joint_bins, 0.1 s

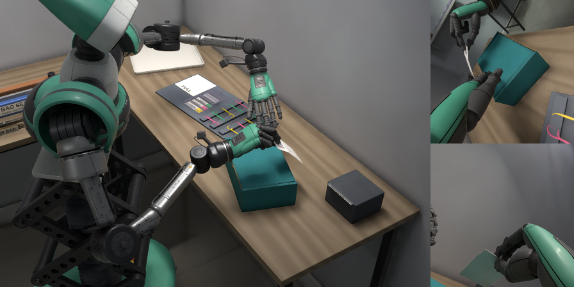R joints 25 34 -46 121 -51 -37 80, 547 -27 180, 84 28 -46, 44 14 89, 0, tips 15 41 124, 24 51 125, 6 52 126, -10 42 56, -22 42 51. L joints 60 56 -49 97 95 -70 -59, 527 204 109, 19 3 -98, -8 100 2, 29, tips 56 -104 74, 27 -143 97, 4 -153 102, -17 -145 97, -40 -122 85. Torso joints 222. Base. Camera 401 -1275 1120, -1 80 -61, 100 2 0

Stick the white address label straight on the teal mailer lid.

124 121 122 133 122 118 121 0 128 128 128 128 128 128 128 128 128 128 128 128 128 128 128 128 128 128 128 128 128 128 77 128 128 128 128 128 128 128 128 128 128 128 128 128 128 128 128 128 128 128
